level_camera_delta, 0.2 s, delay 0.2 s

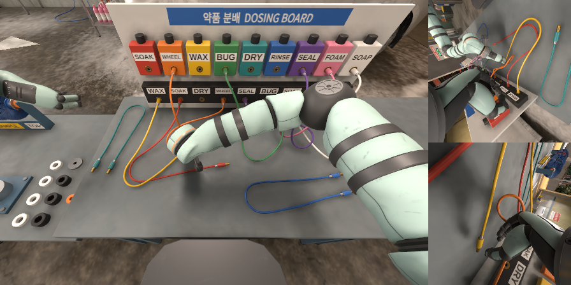R -72 444 358, 44 59 68, -90 27 35, 25, tips 13 11 104, 16 48 92, 4 49 105. L -346 252 318, -1 59 81, -94 -27 19, 0, tips 15 -31 91, 15 -47 92, 5 -37 63. Base. Head 0 45. Camera 1327, 0 81 58, 100 0 0

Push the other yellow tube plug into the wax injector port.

R506511506500506500499t500500500i500500500m499500500 L500500500t500500499i499500500m499500500 B500500500
